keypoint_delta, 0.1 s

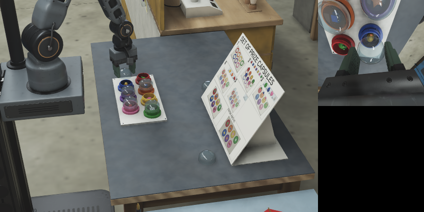R -158 1005 1797, 1 100 0, -87 1 -48, 54. Base. Camera 1084, -1 55 84, 100 2 0

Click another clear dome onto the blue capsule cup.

R500511501497500498505500502 B500500500
